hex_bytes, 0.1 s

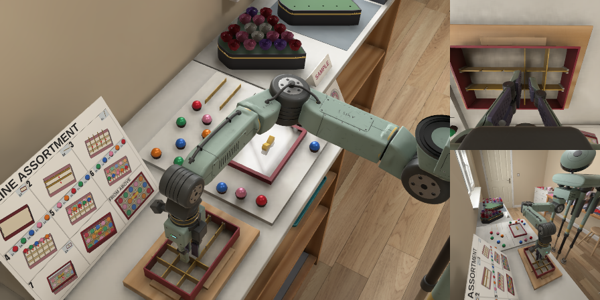R -84 1117 680, 0 100 0, -53 0 -85, 14. Base. Camera 1183, 0 75 66, 100 0 0

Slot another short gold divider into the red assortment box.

7FD7FB7EF800800800E07800800800
